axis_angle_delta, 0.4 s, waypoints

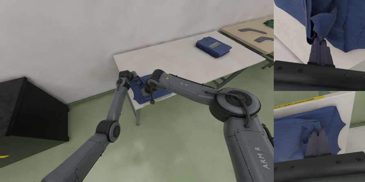R 600 -23 881, 20 15 -97, -46 88 5, 3. L 777 69 879, 58 -31 -75, -38 72 -59, 3. Base. Head 6 57. Camera 229 7 1517, 54 5 -84, 10 -100 0

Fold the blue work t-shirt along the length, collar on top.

right position: -0.4 0.4 -0.5; rotation: -0.88 -0.48 0.01 9.6; gripper: 0.0
left position: -0.4 0.5 -0.7; rotation: -0.88 -0.43 -0.21 2.5; gripper: 0.1
base: 0.0 0.0 0.0
head: -0.1 0.0
